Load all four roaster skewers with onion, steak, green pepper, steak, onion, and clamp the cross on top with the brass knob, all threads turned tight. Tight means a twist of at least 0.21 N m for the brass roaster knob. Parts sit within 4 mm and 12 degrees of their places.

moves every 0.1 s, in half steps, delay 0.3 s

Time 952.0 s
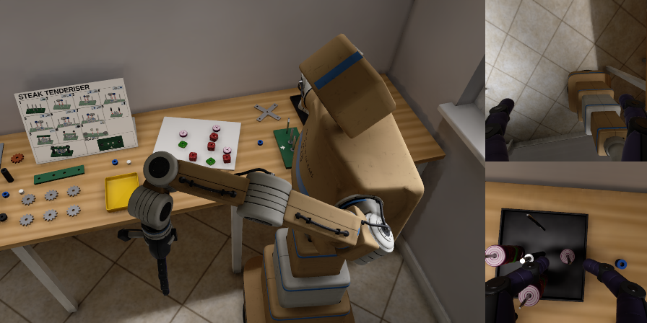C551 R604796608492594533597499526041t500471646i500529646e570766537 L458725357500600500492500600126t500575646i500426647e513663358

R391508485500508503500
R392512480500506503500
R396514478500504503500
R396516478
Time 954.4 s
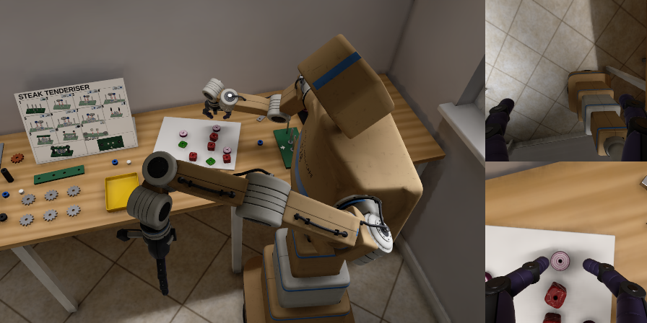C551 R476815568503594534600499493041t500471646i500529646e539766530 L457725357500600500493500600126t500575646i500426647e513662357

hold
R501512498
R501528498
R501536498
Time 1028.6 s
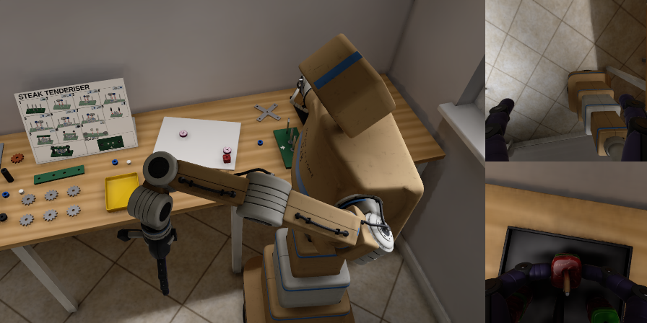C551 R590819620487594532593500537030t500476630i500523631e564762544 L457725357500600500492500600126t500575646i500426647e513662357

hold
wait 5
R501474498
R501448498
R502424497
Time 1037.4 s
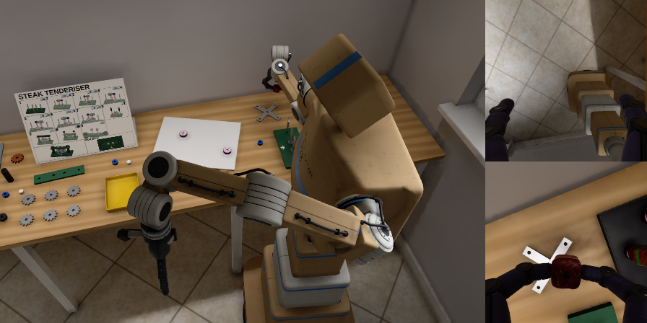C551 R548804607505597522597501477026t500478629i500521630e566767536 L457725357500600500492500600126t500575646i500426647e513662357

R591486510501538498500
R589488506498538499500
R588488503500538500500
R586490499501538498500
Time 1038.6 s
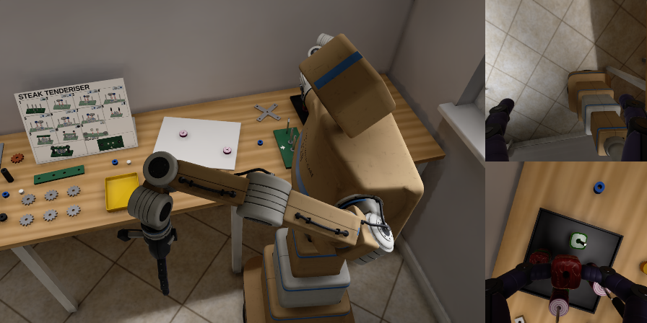C551 R604799610519598510546500411026t500478629i500521630e586758543 L457725357500600500492500600126t500575646i500426647e513662358

R510496497
hold
hold
R500500497
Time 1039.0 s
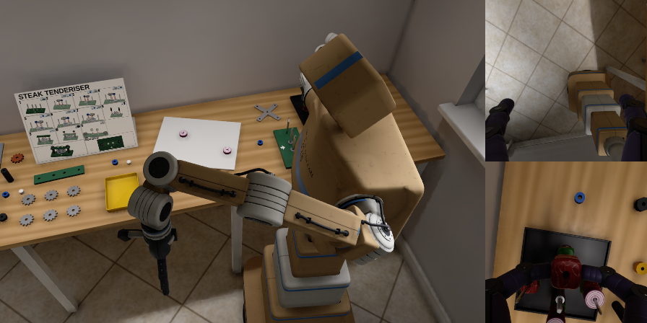C551 R610799609521597508536500407026t500478629i500521630e588757543 L458725357500600500492500600126t500575646i500426647e513663358

R496502495
R496508495
R500512497
R501516498
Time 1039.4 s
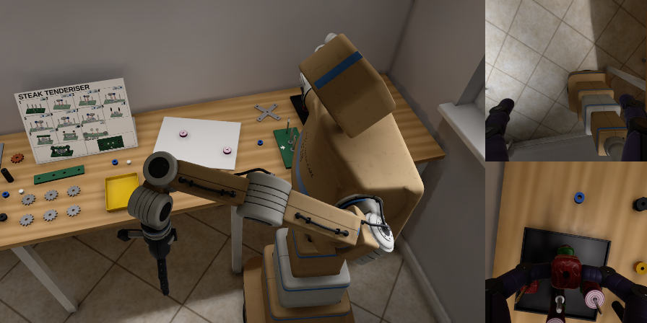C551 R609799609521597508536500407026t500478629i500521630e588757543 L458725357500600500493500600126t500575646i500426647e513663358

R501520498
R502534497
R504546498
R501554498
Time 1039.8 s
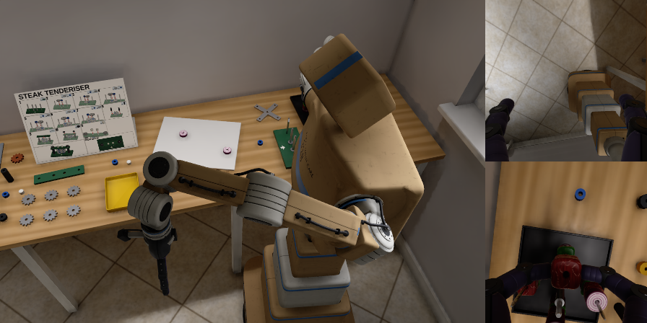C551 R609803609521597508537500407026t500478629i500521630e585758542 L457725357500600500492500600126t500575646i500426647e513662358

R501556498
R501544498
R501526498t500504499i500494498e489508495
R501510498t500501499i500498499
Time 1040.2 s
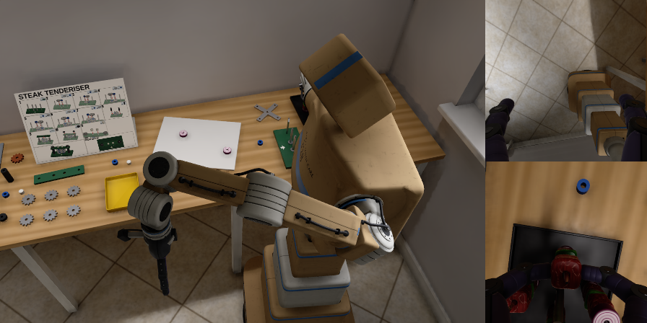C551 R609815609521597508536499407026t500478629i500521630e579761543 L457725357500600500492500600126t500575646i500426647e513662358

Rt500499500i500501500
Rt500497500i500503500
Rt500496500i500504500
hold
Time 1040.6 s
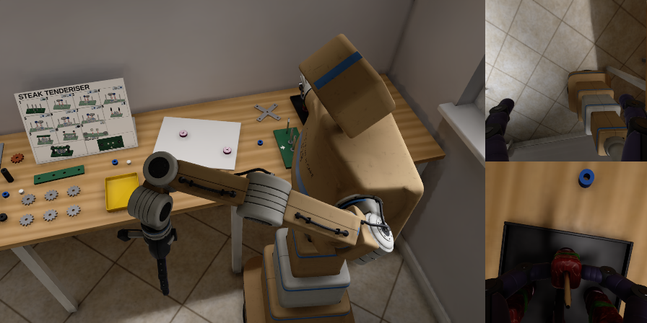C551 R609819609521597508536500407028t500477630i500522630e578762542 L458725357500600500493500600126t500575646i500426647e513663358

Rt500498500
Ri500501500
Ri500501500
hold
hold
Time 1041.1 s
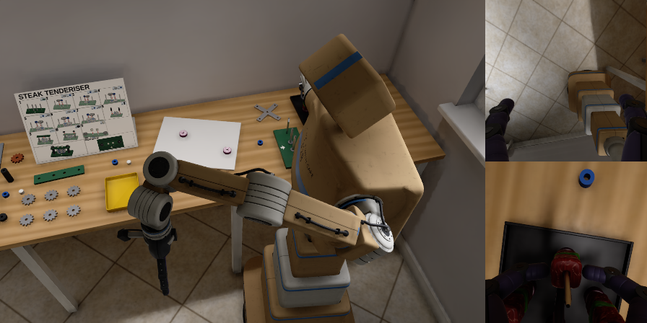C551 R609819609521597508537500407037t500473630i500526630e578762542 L457725357500600500492500600126t500575646i500426647e513663358

hold
R504474498
R504448498t500498500i500502500
R502422497
R497408498500498500500
R471422497500486500500
R441446493500472500500
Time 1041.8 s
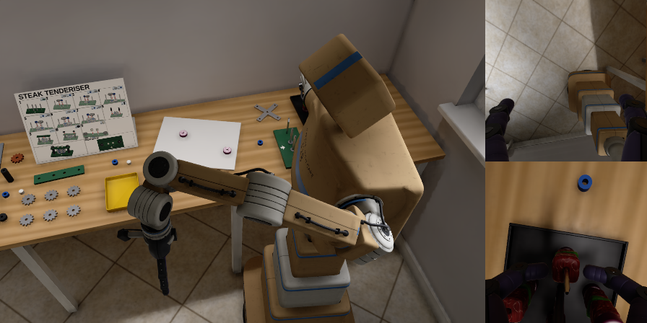C551 R609814609522597508537500407038t500472630i500527630e580761542 L457725357500600500493500600126t500575646i500426647e513663358

R424476491500464500500
R418496489501462498500
R413504488501462498500
R412506487501462498500
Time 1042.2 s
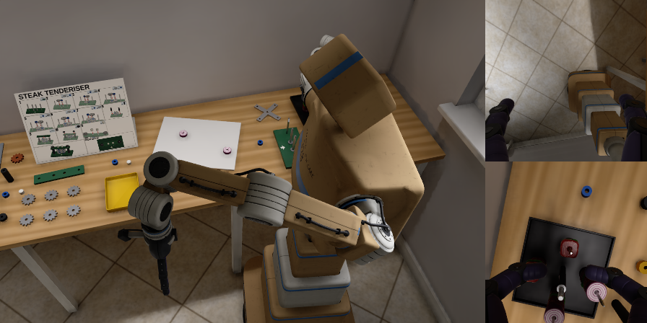C551 R603799608522597512546500411041t500471630i500528630e587759540 L458725357500600500492500600126t500575646i500426647e513663358

R410508486503460500500
R408510482503460500500
R406510481503460500500
R406512481503462500500
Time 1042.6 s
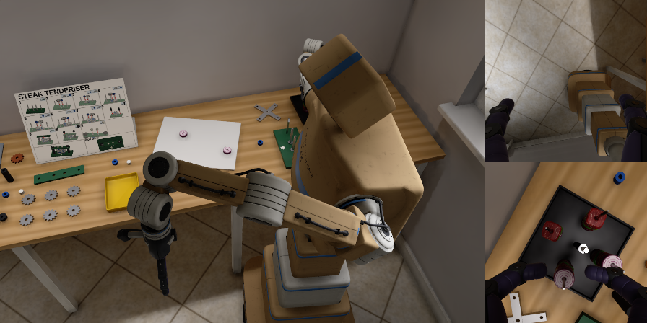C551 R584799606520596518569500428041t500471630i500528630e585763536 L457725357500600500493500600126t500575646i500426647e513663358

R404512480503462500500
R403512478504460501500
R404512477504462501500
R401512475504462501500
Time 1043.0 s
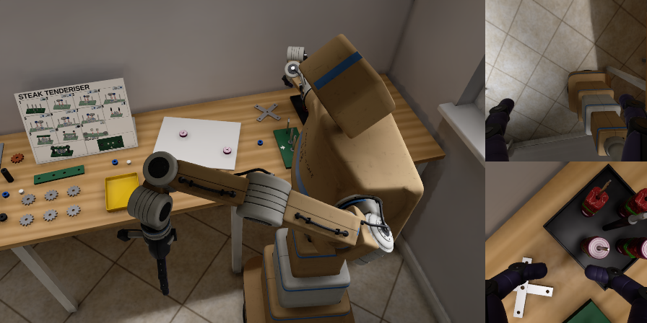C551 R560802602514595527589499454041t500471630i500528630e579768532 L457725357500600500492500600126t500575646i500426647e513662358

R398510475504462501500
R399510473503462502500
R400508472503462502500
R400506469503462502500
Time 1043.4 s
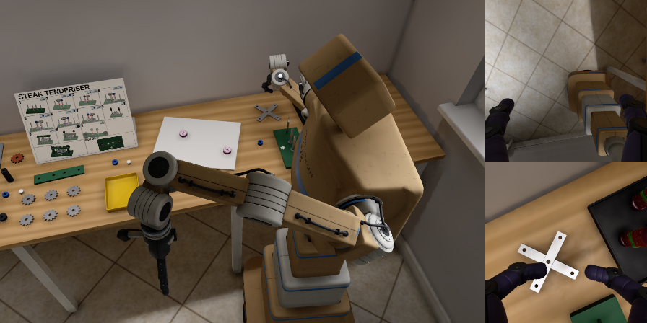C551 R541805598508594532598499478041t500471630i500528630e574770530 L457725357500600500492500600126t500575646i500426647e513662358

R399504466505464503500
R399502463505464503500
R401500463505466503500
R399498463505466503500
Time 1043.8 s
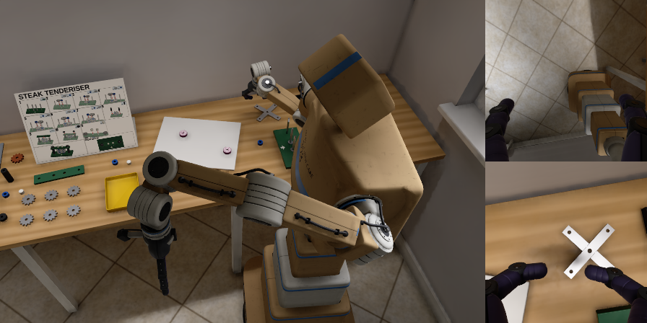C551 R518808593498594535600499506041t500471630i500528630e565771529 L457725357500600500493500600126t500575646i500426647e513662358

R401496463505466503500
R404496460503466502500
R404498460502468504500
R402500458504468505500
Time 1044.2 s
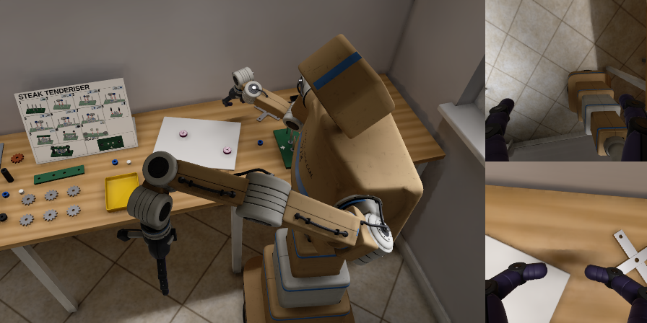C551 R495809585488592537595500532041t500471630i500528630e555771527 L457725357500600500492500600126t500575646i500426647e513662358

R402500456504466505500
R404500455504466505500e445488481
R403504454504466505500
R406510454504468505500
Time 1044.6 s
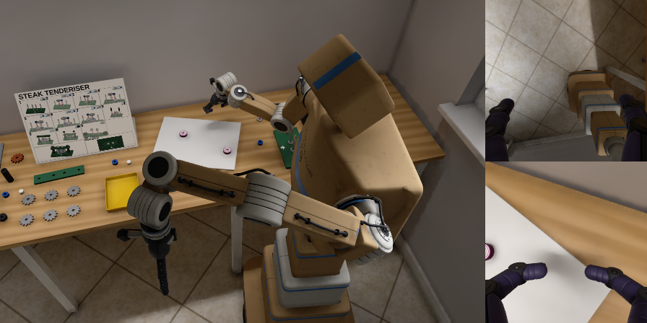C551 R470809575476591535582499557041t500471630i500528630e540770523 L457725357500600500493500600126t500575646i500426647e513662358

R411520453501470506500
R423530456501474506500
R450538470502482504500
R477540484500490503500
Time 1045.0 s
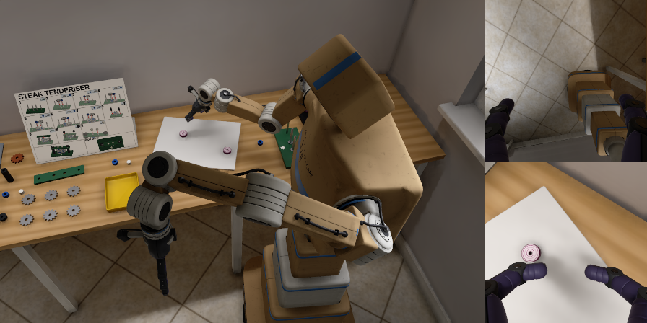C551 R448812566466589530566499575041t500471630i500528630e528766519 L457725357500600500493500600126t500575646i500426647e513662357

R495524494
hold
hold
R504498498
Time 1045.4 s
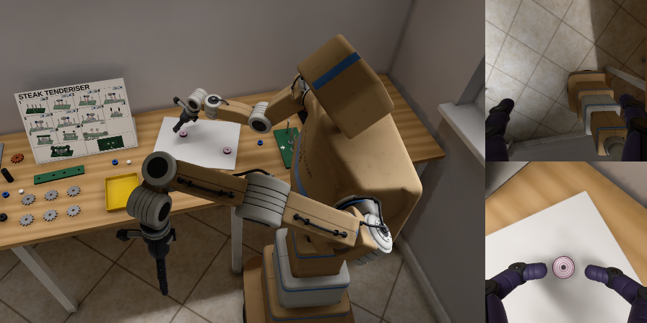C551 R438820560462589526557500582041t500471630i500528630e523763517 L457725357500600500493500600126t500575646i500426647e513662357

R504500498
R503512500
R501526498
R501534498
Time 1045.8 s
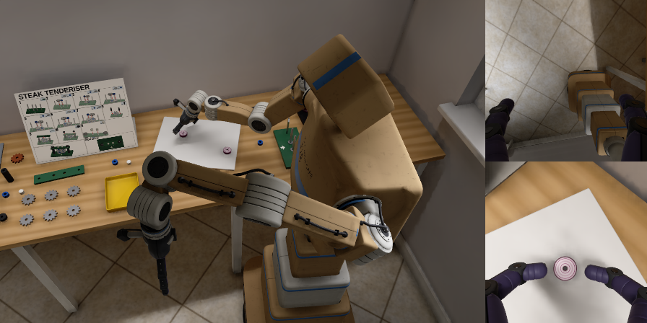C551 R438821560461588526557500582041t500471630i500528630e523763517 L457725357500600500492500600126t500575646i500426647e513662357

R504536498
R504530498
R504520498
R504506498502498501500
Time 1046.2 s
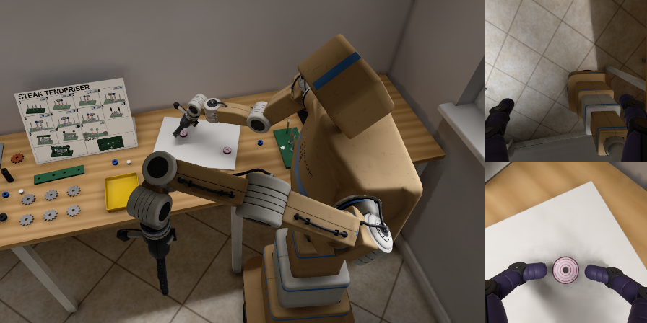C551 R437828560462589526557500582041t500471630i500528630e521762517 L457725357500600500493500600126t500575646i500426647e513662357

hold
R502496497
Rt500506500i500495500
hold
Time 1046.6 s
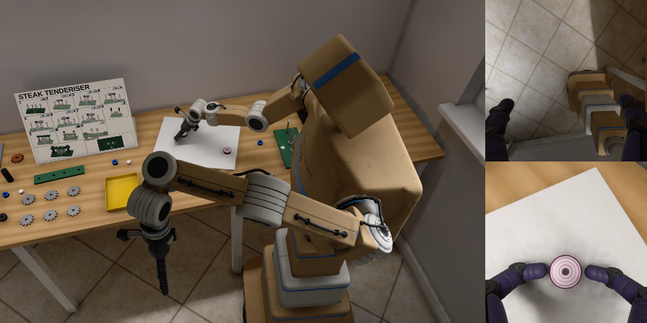C551 R438832560461588527556500583041t500471630i500528630e521762517 L457725357500600500493500600126t500575646i500426647e513662357

R503496500t500505500
Rt500498500i500499500
Rt500500499i500496499
Rt500503498i500493497
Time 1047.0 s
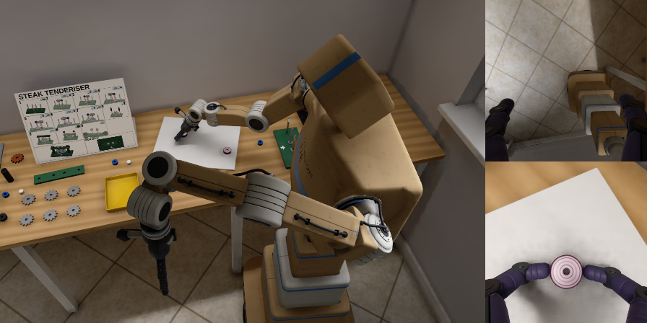C551 R438832560461588527556500583034t500475630i500526630e521762517 L457725357500600500493500600126t500575646i500426647e513662357

Rt500505498i500492497
hold
Rt500506498i500492498
hold
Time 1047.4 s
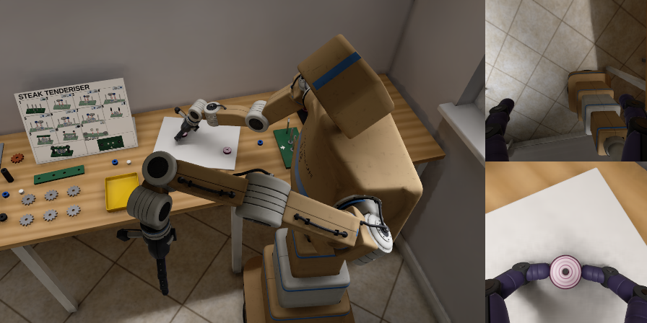C551 R438832560461588527556500583031t500475629i500523629e521762517 L457725357500600500493500600126t500575646i500426647e513662357

hold
Rt500506498i500491497
hold
hold
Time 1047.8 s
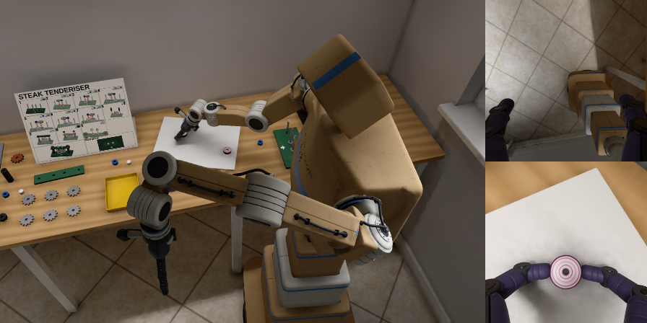C551 R438832560461588527556500583030t500476629i500523630e521762517 L457725357500600500493500600126t500575646i500426647e513662357

R504494498
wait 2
R502472497
R507446497
R518422503500502500500e523512506
R530410509
R555412519500504500500
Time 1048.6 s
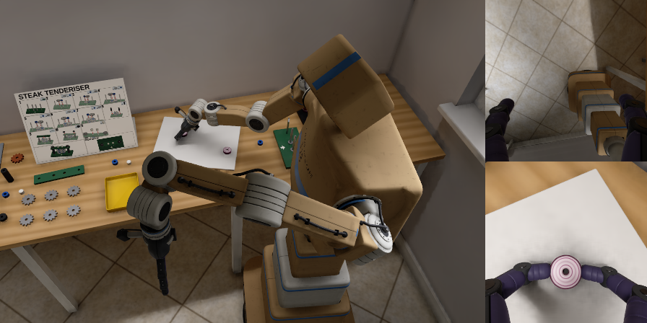C551 R438828560461588527556500583030t500476629i500523630e523763517 L457725357500600500493500600126t500575646i500426647e513662357

R575426528498506499500
R588436532498506499500
R594446534501506498500
R600458538501508498500
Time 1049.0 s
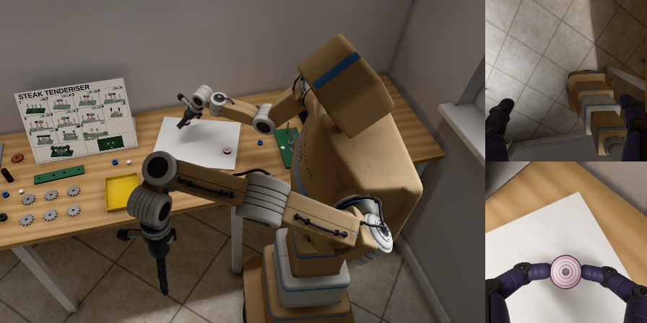C551 R444813562461588527558500582030t500476629i500523630e529767518 L457725357500600500493500600126t500575646i500426647e513662357

R603468541498508499500
R605478539498508499500
R607486538501508498500
R606490540501508498500
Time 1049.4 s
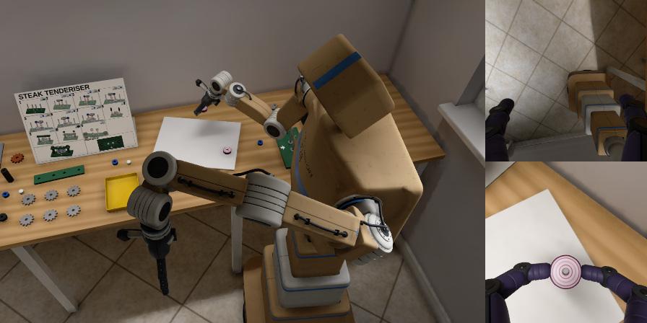C551 R464801570462588529562500579030t500476629i500523630e539771517 L457725357500600500492500600126t500575646i500426647e513662357

R606494540500508497500
R608496541500508497500
R605498542501508498500
R606498540501508498500
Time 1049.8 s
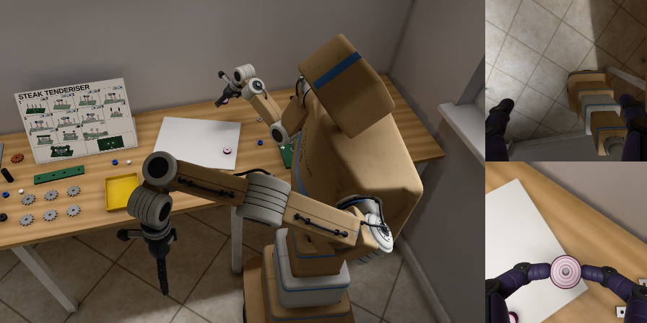C551 R489798580464588531566501575030t500476629i500523630e544774509 L457725357500600500492500600126t500575646i500426647e513662357

R608496541501508498500e481494513
R606496540501508498500e484492526
R608498541500508497500e494492537
R606498540500508497500
